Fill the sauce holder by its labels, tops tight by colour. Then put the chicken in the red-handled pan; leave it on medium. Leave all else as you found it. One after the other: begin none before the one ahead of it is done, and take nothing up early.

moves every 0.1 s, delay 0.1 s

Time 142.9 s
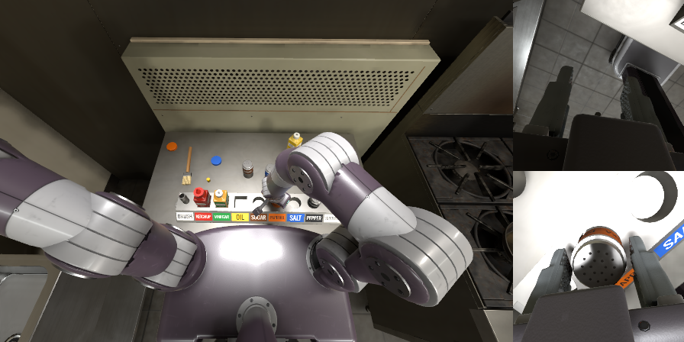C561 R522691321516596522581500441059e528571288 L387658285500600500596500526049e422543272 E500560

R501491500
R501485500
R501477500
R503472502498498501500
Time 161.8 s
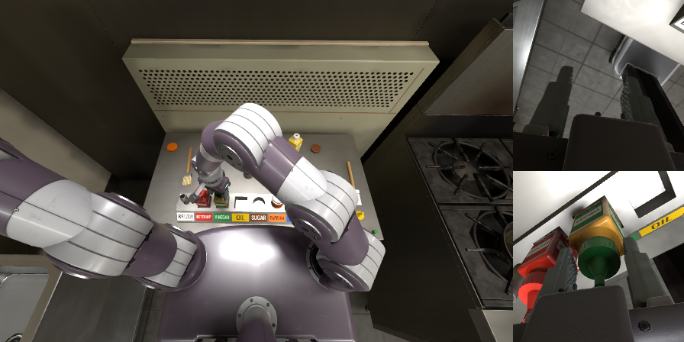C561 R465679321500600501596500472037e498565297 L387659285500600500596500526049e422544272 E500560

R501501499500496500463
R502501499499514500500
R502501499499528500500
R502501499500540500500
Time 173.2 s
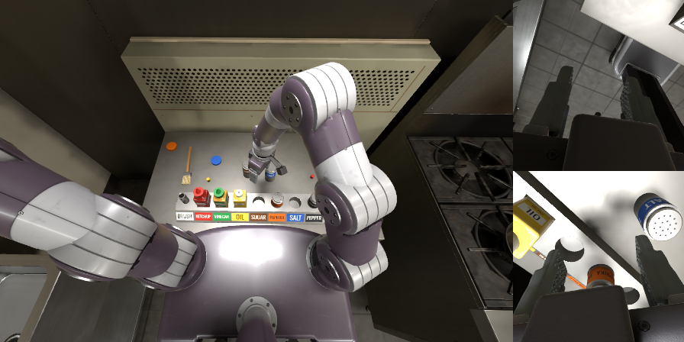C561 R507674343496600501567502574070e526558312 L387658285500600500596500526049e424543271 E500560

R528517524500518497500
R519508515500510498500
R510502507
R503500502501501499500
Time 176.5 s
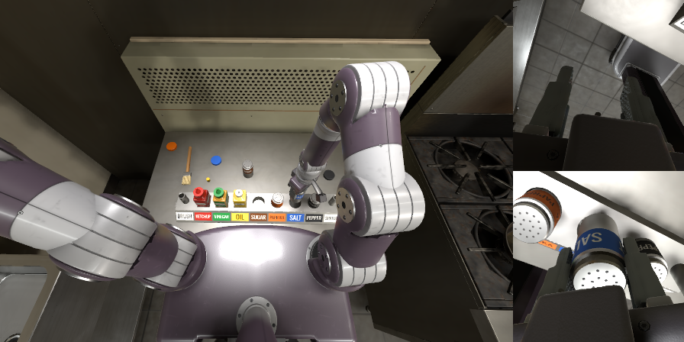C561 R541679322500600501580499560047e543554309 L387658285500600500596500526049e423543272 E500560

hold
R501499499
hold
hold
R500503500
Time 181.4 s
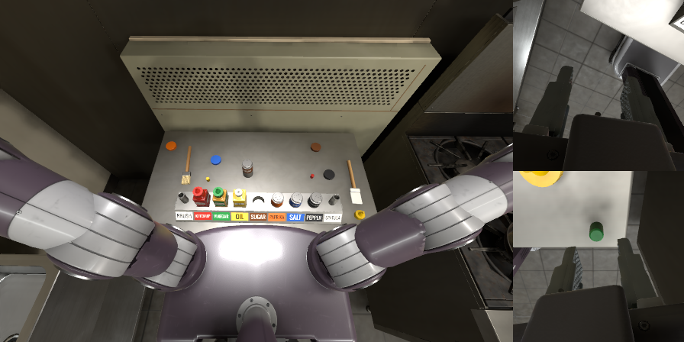C561 R621697292500600500598500518037e611571287 L387657285500600500596500526049e423542272 E500560

hold
hold
R499499500
hold
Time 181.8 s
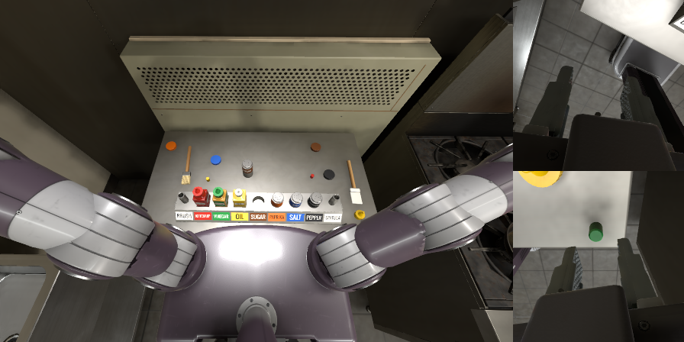C561 R621697292500600500598500518037e611570287 L387657285500600500596500526049e423542272 E500560

hold
R499506502
R499512503
R499516504
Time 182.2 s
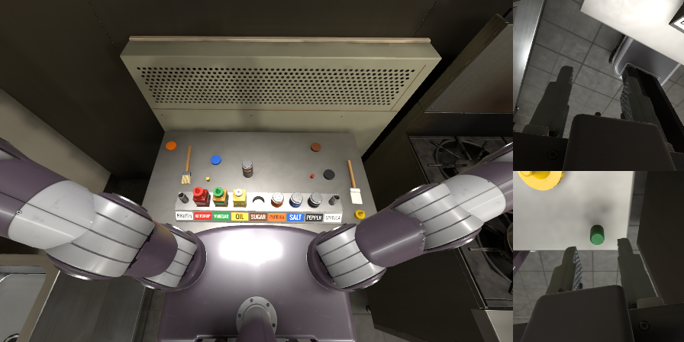C561 R621700293500600500598500518037e612573288 L387657285500600500596500526049e423542272 E500560

R498519504e503519504 Le499500500
R499516503
R499510501500500500463
R499504500
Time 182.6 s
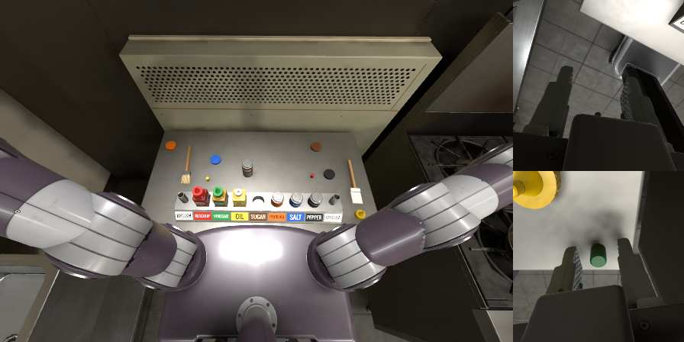C561 R621706294499600500598501518023e613579290 L387656285500600500596500526049e423541272 E500560

R499501500
hold
R499499500
R498493501
R496484504
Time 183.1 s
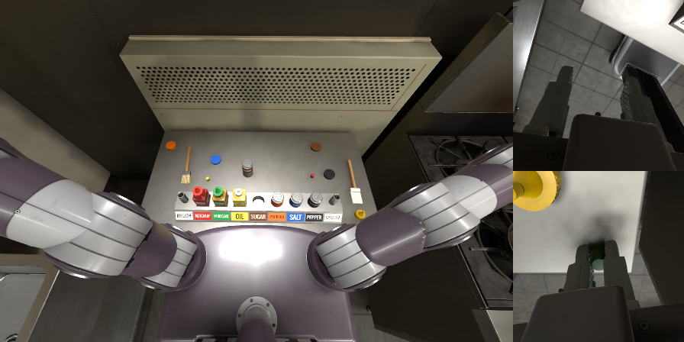C561 R620705294500600500598501518014e613578290 L387656285500600500596500526049e423541272 E500560

R486474512
R475466521501501500500e477467517 Le501500500
R466463526
R463463527
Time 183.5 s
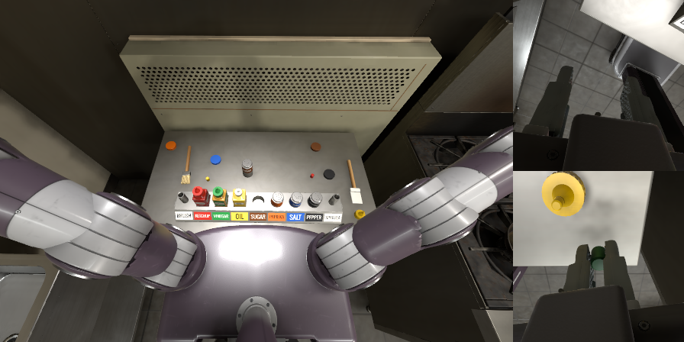C561 R613694301500600500598500518014e602566296 L387657285500600500596500526049e423542272 E500560

R461463527
R460464527
R459466526
R456468525
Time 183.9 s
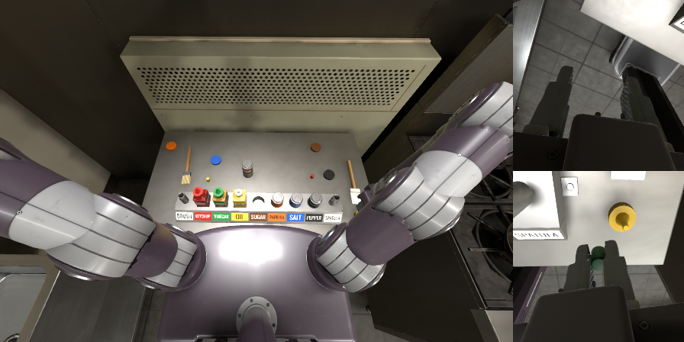C561 R593677314501600500598499518014e583552300 L387657285500600500596500526049e423542271 E500560

R454470525
R452473524
R450476522500501501500
R449477521
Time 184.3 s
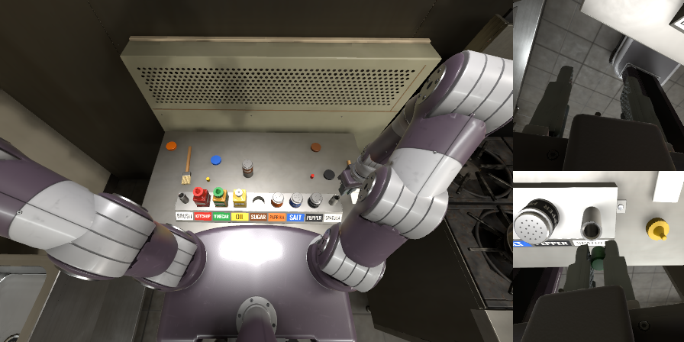C561 R573665324501600500599499517014e563543299 L387657285500600500596500526049e423542271 E500560

R447480519
R446482518
R445484517
R444487515
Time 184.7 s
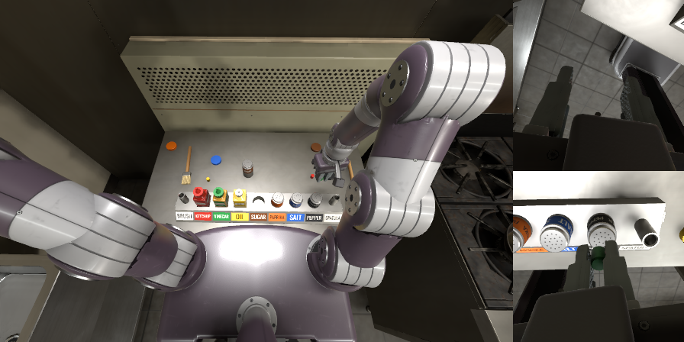C561 R552658331502600500599498517014e549540296 L387657285500600500596500526049e423542272 E500560

R443489513500501502500
R442492511
R442494508
R441496506
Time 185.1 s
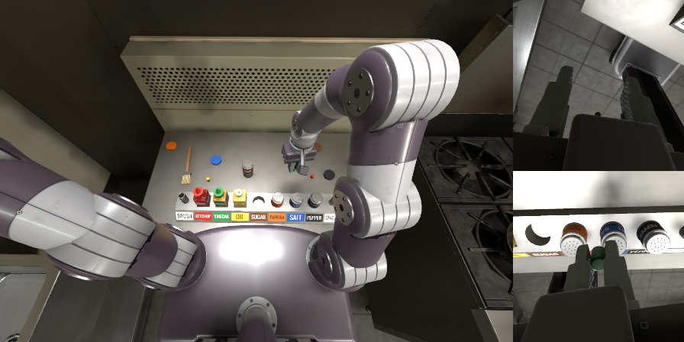C561 R524653336501600500599499516014e537540296 L387657285500600500596500526049e424542271 E500560

R441498503
R441501500
R441503496
R442505492500501502500
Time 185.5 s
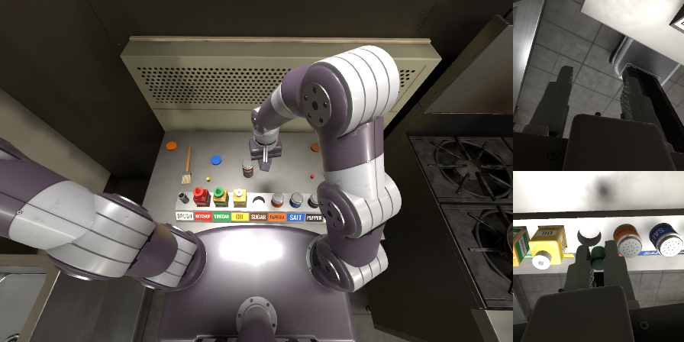C561 R501653337501600500599499516014e524545298 L387657285500600500596500526049e424542271 E500560

R443507486
R445509481
R451511476
R458511473
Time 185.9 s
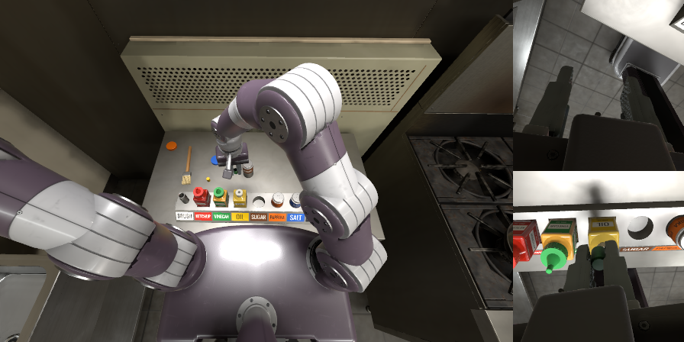C561 R474658329501600500599499515014e510551296 L387657285500600500596500526049e424542271 E500560

R470509476
R483506482
R493503491
hold
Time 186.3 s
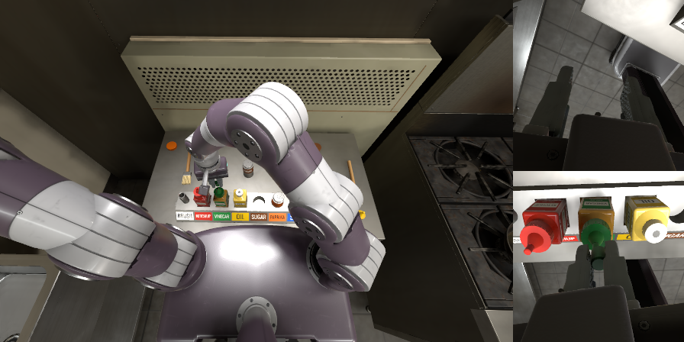C561 R465660321500600500599500515014e505553293 L387657285500600500596500526049e424542272 E500560

hold
hold
hold
hold
